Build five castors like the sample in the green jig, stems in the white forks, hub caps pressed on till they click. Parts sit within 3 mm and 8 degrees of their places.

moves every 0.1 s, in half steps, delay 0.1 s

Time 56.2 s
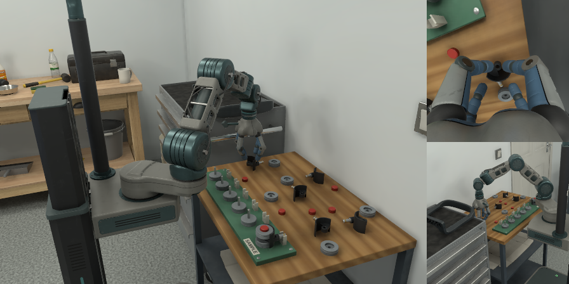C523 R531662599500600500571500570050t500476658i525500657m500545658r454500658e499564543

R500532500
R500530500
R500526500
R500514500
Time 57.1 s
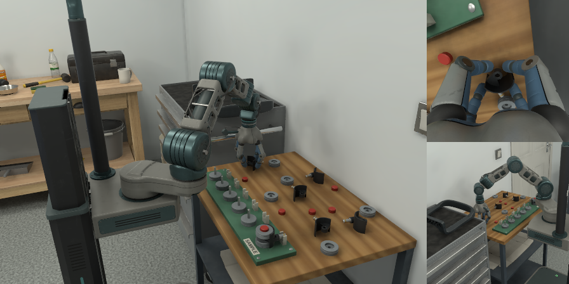C523 R531670599500600500571500571050t500476658i525500657m500545658r455500658e500567545

Ri494500501m500491500r509500500
Ri492500499m500495500
Rt500504498i494500499m500492499r505500499
Rt500506497m500489498r508500498
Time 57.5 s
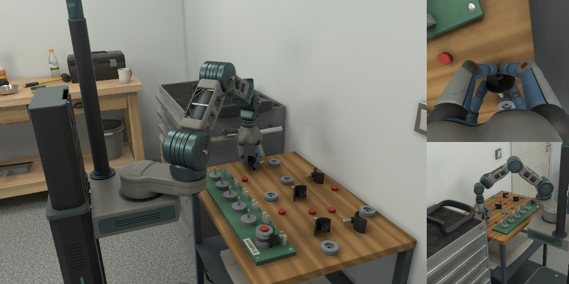C523 R531670599500600500571500571035t500485659i518500658m500538658r463500658e500567545

Rt500507496i494500498m500487497r510500497
Rt500508495i492500497m500486496r512500496
Rt500509494i489500496m500485495r513500496
Ri488500495r514500495
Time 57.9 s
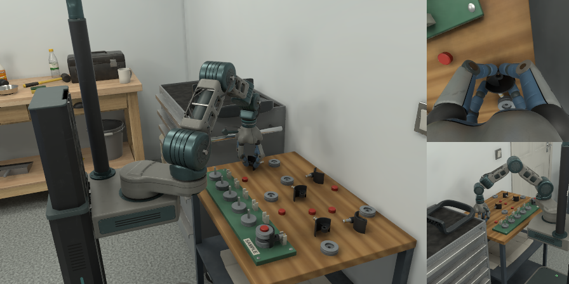C523 R531670599500600500571500571033t500485657i516500659m500537659r464500658e500567545

hold
Rt500501501i497500499m500496499r502500500
Rt500502501i496500497m500494498r503500499
R500490498t500503502i494500496m500492497r505500499
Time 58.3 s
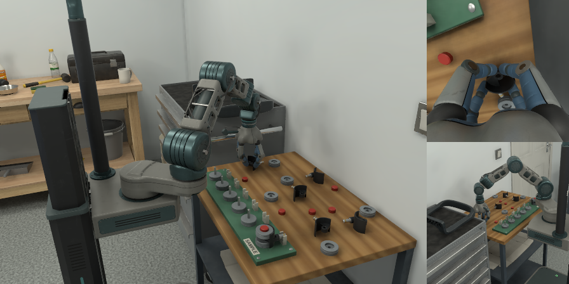C523 R531670599500600500571500571034t500485658i516500659m500538658r463500658e500567545

R498472498t500505500i493500496m500490496r507500498
R485452490500502500500t500507498i490500495m500488496r509500498
R465438476t500508495i488500494m500486496r511500497
R446440459502504498500
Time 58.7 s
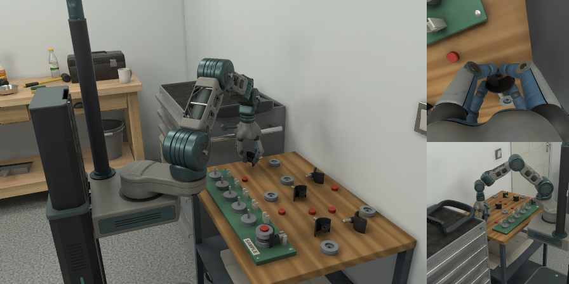C523 R530664598500600500571500570033t500485660i516500658m500537658r463500658e499564543

R428454446502508498500
R415470438500510500500t500501498i497500499m500496499r503500499
R411482435500510500500t500502497i496500499m500494499r504500498
R413490435500508500500i494500499m500492499r506500498
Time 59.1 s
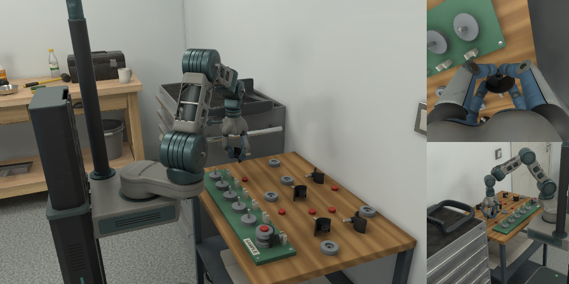C523 R513654586502600501575498566034t500485658i516500658m500538658r463500658e488554529

R415496436500508502500t500505496i491500498m500489498r508500497e453482438
R429506448500506502500t500507497i489500497m500487497r510500497
R453516464500504502500t500508497i488500494m500485495r512500496
R476516484
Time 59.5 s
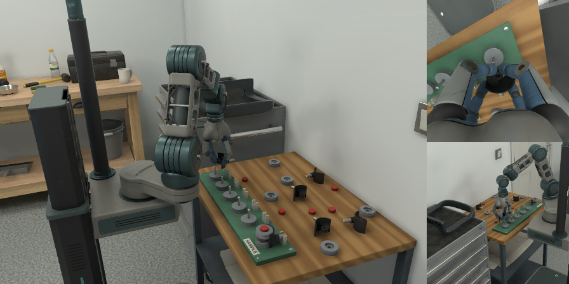C523 R497654574502600502578497562033t500485657i515500660m500537659r463500658e478549516

R491510494
R496502497498500500500t500502500i498500498m500497499r503500500
Rt500503500i498500497m500495497r504500500
Rt500504500m500494497r506500500
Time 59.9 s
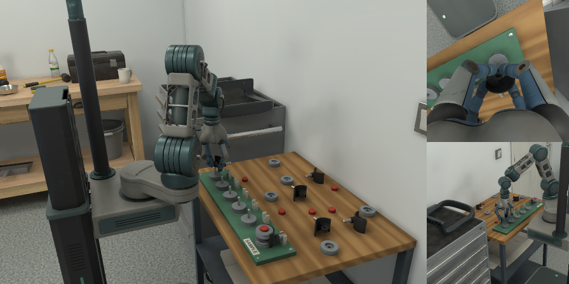C523 R495656572502600501579498562034t500485658i516500659m500538659r463500658e477549515

R500500500t500506499i495500497m500492497r509500499
R500502500502500502500t500507497i492500496m500489496r511500497
R502506500503502505500t500508496i489500496m500486496r512500496
R502508498503502505500
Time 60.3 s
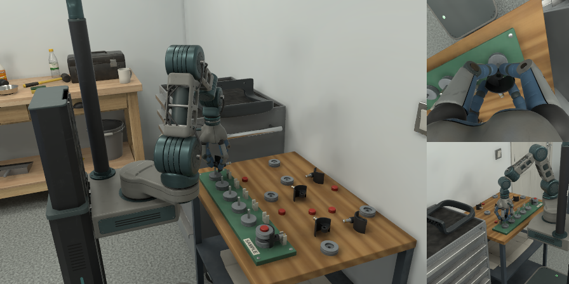C523 R495656573501600502579498562033t500485659i517500658m500538658r464500659e477549515

R500510498
R500512500t500501498i496500499m500495500r502500498
R500512500t500502497i494500498m500492500r503500498
R500510500t500502496i492500497m500490499r503500497
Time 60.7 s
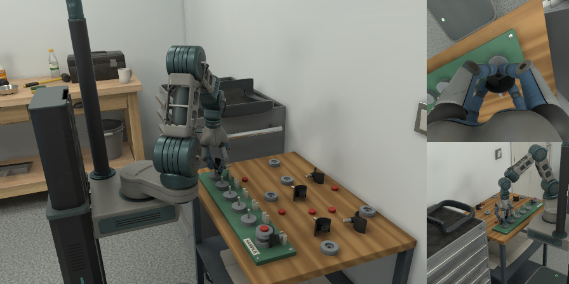C523 R495658572499600503579499561033t500485659i516500659m500538658r463500658e478550516

R500510500t500504496i490500496m500488498r506500497
R500512500t500506497i488500494m500486496r509500497
R500512500t500508498r511500498
R500510500
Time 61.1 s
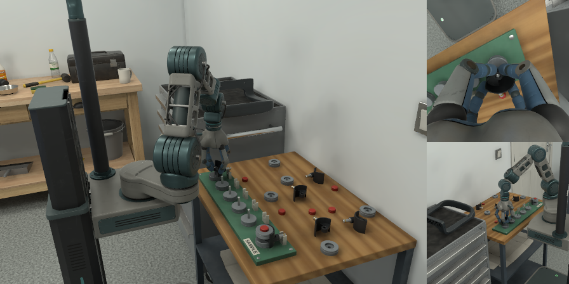C523 R495661573499600503579499561033t500485656i515500658m500537659r463500657e478550517

R500510500
R500512500t500502500i498500498m500497497r504500500
R500512500t500503500i497500497r506500499
R500512500t500504500i495500497r509500499
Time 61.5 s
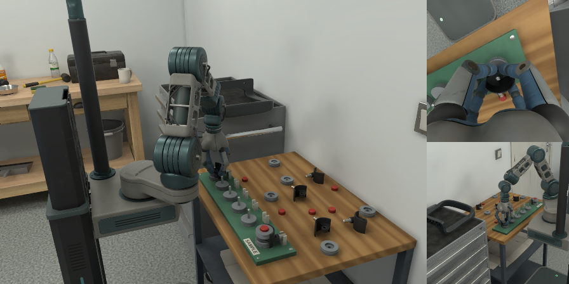C523 R495664573499600503579499561034t500485658i516500658m500538659r463500658e479551519

R500510500t500506499i492500496m500493497r511500498
Rt500507498i490500496m500490497r513500497
R500500500t500507496i489500496m500486497r513500496
hold
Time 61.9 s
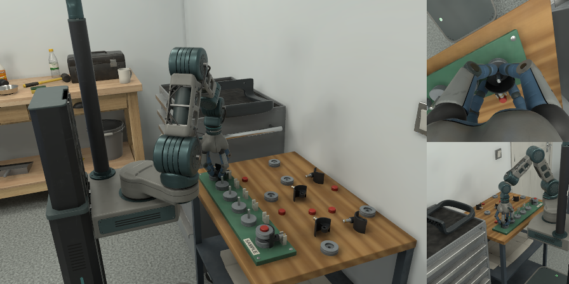C523 R495665573499600503579499561033t500486659i516500658m500538657r464500659e479551520

hold
Rt500501498i496500498m500494499r503500497
Rt500502497i494500497m500492498r502500497
Ri493500496m500489498
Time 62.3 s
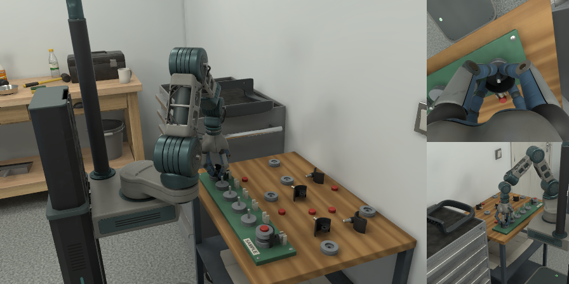C523 R495665573499600503579499561034t500485658i516500659m500538658r463500658e479551520

Rt500504497i491500495m500487497r506500497
Rt500499498i501500499m500497499r497500499
Rt500491498i506500500m500503499r492500499
Rt500491498i506500500m500506498r491500499
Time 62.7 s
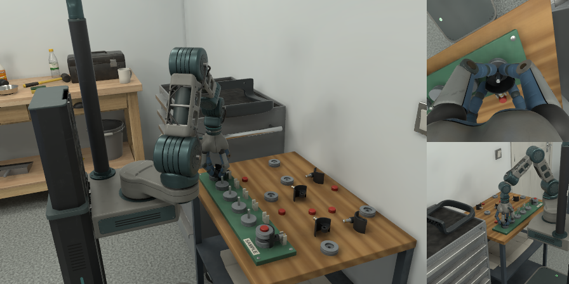C523 R495665573500600503579499561035t500484656i516500658m500538659r461500657e479551520

Rt500490498i507500499m500506498r492500500
Rt500495501i505500500m500507499r498500501
Rt500500502m500504500
Rt500502503m500502501
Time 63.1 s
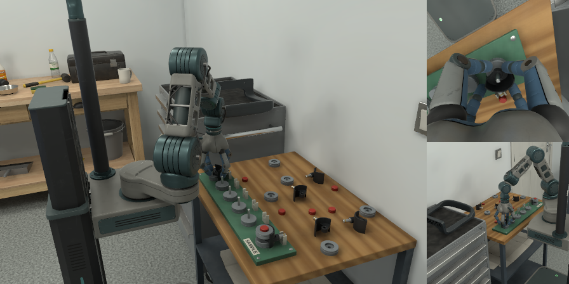C523 R495665573500600503579498561052t500473655i523500657m500544657r453500657e479551520

hold
hold
hold
hold
R502480500
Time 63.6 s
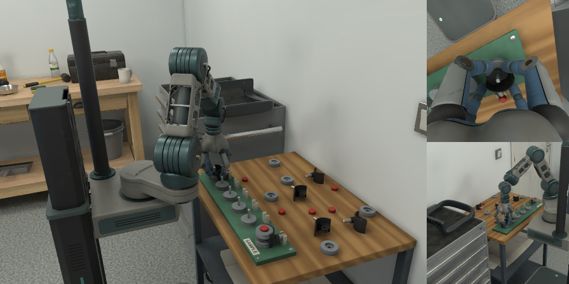C523 R495665573500600503579498561051t500475657i524500657m500545658r454500657e479551520

R504460499500498500500
R516448490500492500500
R533446483500482500500
R559454471500468498500
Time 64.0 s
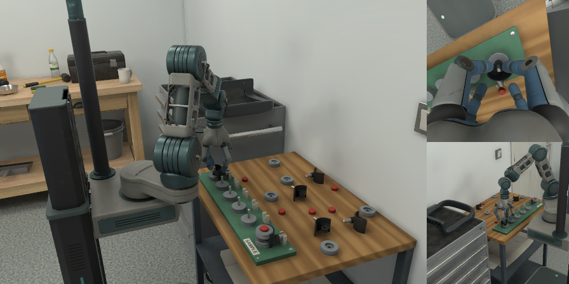C523 R497657571499600503577498564051t500475657i524500657m500545658r455500657e478549515

R577470462498454498500
R586486457498444498500
R586496457498438498500
R584500457498436498500
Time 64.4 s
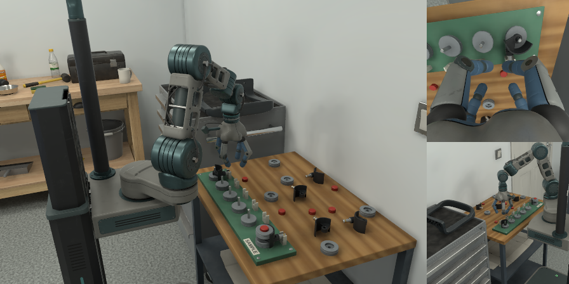C523 R514651563500600503550498587051t500475657i524500657m500545658r455500657e481548509

R582504457498434498500
R581506461498432498500
R579508460498432498500
R579506460498432498500
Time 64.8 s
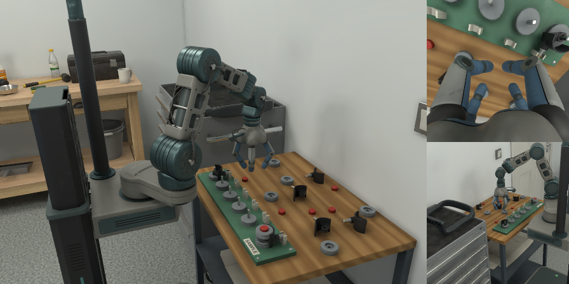C523 R529652555499600502510498600051t500475657i524500657m500545658r455500657e487550508

R579506460500430498500
R580506458500432498500
R582508459498434498500
R584510459499436496500e541530495
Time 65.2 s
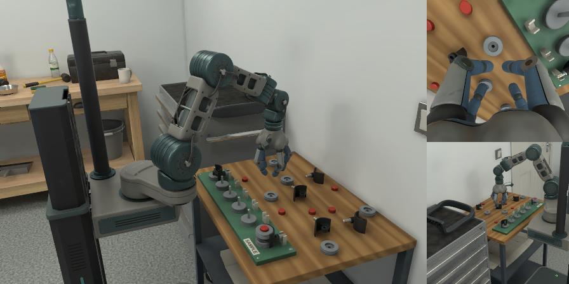C523 R548653545499600501455498589051t500475657i524500657m500545658r455500657e496553508

R584512459500438498500
R580516456500446498500
R575522462500454498500
R555526474498470498500
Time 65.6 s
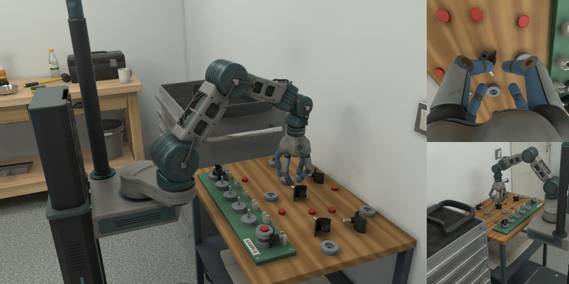C523 R565656536499600500422499563051t500475657i524500657m500545658r455500657e506560507

R533526485498484498500
R513516496
R504504499500498498500
R500500500
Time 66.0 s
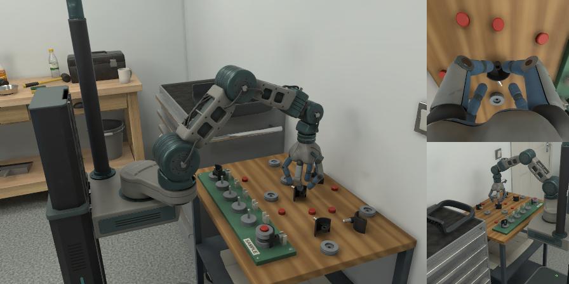C523 R572660533499600500416499554051t500475657i524500657m500545658r455500657e512564507

hold
hold
R500512502
R500524502500502498500
R500532502
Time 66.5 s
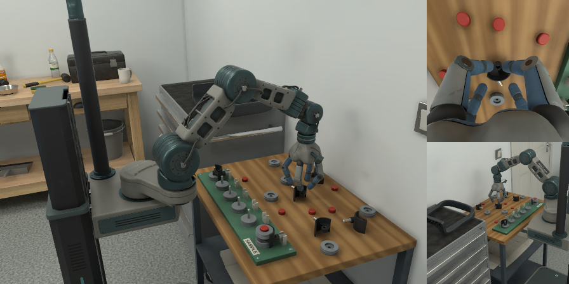C523 R572661533500600500416500553051t500475657i524500657m500545658r455500657e512564507

R500532500
R500530500
R500524500
R500514500
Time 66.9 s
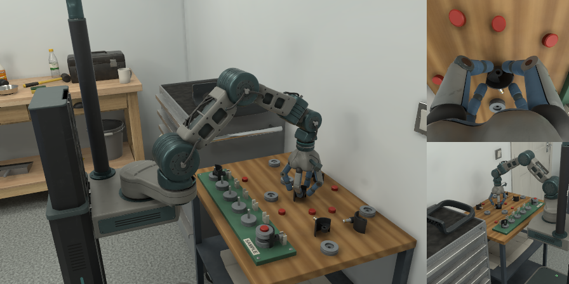C523 R572668533500600500416500554051t500475657i524500657m500545658r455500657e514567508

hold
hold
hold
Rt500511500i494500500m500490500r509500500
hold
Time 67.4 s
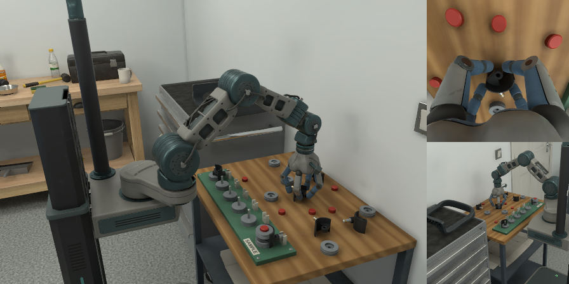C523 R572670533500600500416500554051t500475657i524500657m500545658r455500657e515567509

Ri494500501m500491500r509500501
Ri493500500m500495500
Rt500504499m500493499r503500500
Rt500506498i494500499m500490498r505500499
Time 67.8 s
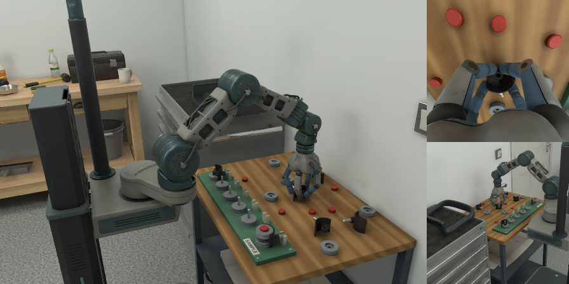C523 R572670533500600500416500554035t500484658i518500658m500538658r463500658e515567509

Rt500508497i491500497m500487497r507500498
Rt500509497i489500496m500486496r509500498
Rt500510496i487500494m500485495r510500497
Rt500510495i486500493r511500497
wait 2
R498482502
R491462503500504500500
R472448508500516500500
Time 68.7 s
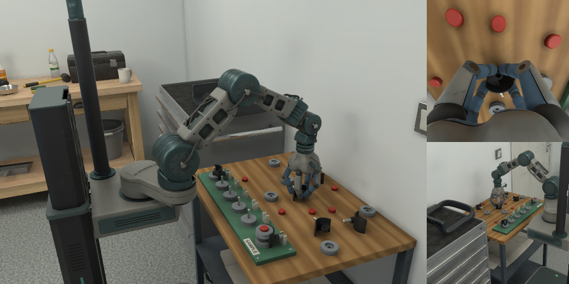C523 R571669533500600500416500554032t500486658i516500659m500537658r464500658e514567509

R451444514500530502500
R432452521500544502500
R419466523500556500500
R415478523498564500500
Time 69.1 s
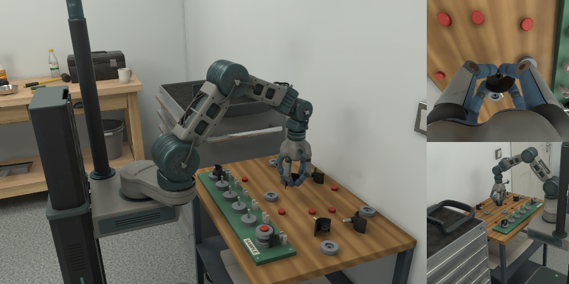C523 R564659536500600500425500566032t500486658i516500659m500537658r464500658e505559507

R417486523500570502500
R419492523500572502500e453482492
R421494524500572502500
R421494522500572502500
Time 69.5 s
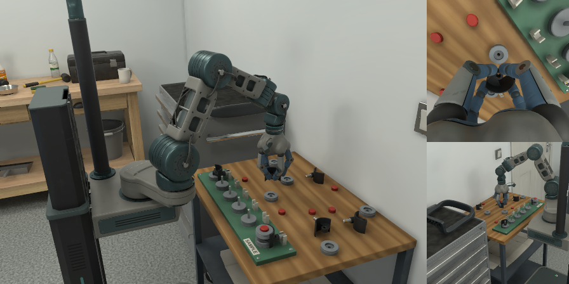C523 R545654541501600499471501596032t500486658i516500659m500537658r464500658e493553506

R423494522500572502500
R421494522500572502500
R419494523500572502500
R417496525498570502500
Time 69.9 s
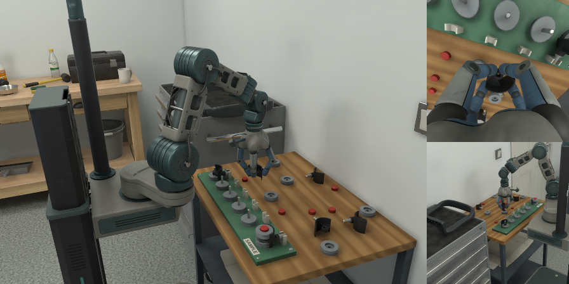C523 R528653546501600499523501597032t500486658i516500659m500537658r464500658e484549504

R417498525498568500500
R417502523500562500500
R423506522500554500500
R443514517500538502500
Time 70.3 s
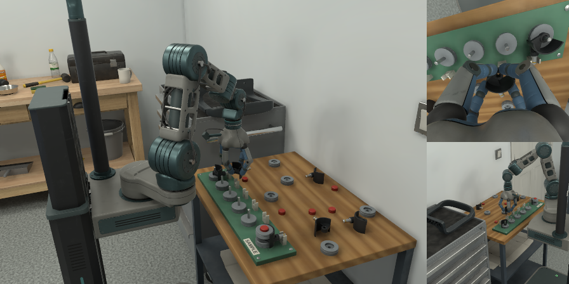C523 R513653551501600498562501578032t500486658i516500659m500537658r464500658e477546503

R464518510500522502500
R483512503
R494504501
hold
